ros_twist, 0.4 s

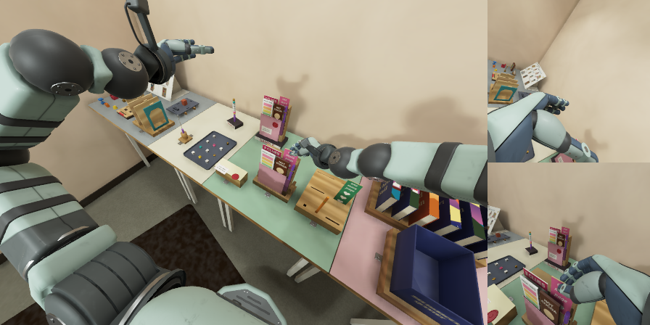R 553 40 273, 9 66 -75, 100 -8 5, 2, tips 13 36 104, 19 51 105, 5 50 104, -9 34 55. L 508 306 553, 85 -52 -7, -51 -85 11, 81, tips 13 10 103, 18 -89 104, 3 -89 105, -11 -90 102. Base. Camera 126 33 673, 61 26 -75, 39 -92 0

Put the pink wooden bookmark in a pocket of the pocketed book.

right_twist: {linear: {x: 0.000, y: 0.000, z: -0.010}, angular: {x: 0.00, y: 0.00, z: 0.00}}
right_gripper: {position: 0.009}
right_thumb: {thumb_x: -0.001, thumb_y: -0.029, thumb_z: 0.004}
right_index: {index_x: 0.002, index_y: -0.005, index_z: -0.001}
right_middle: {middle_x: 0.000, middle_y: -0.004, middle_z: 0.002}
right_ring: {ring_x: 0.000, ring_y: 0.000, ring_z: 0.002}
left_twist: {linear: {x: 0.000, y: 0.000, z: 0.000}, angular: {x: 0.00, y: 0.00, z: 0.00}}
left_gripper: {position: 0.081}
left_thumb: {thumb_x: 0.000, thumb_y: 0.000, thumb_z: 0.000}
left_index: {index_x: 0.000, index_y: 0.000, index_z: 0.000}
left_middle: {middle_x: 0.000, middle_y: 0.000, middle_z: 0.000}
left_ring: {ring_x: 0.000, ring_y: 0.000, ring_z: 0.000}
cmd_vel: {linear: {x: 0.000, y: 0.000}, angular: {z: 0.000}}
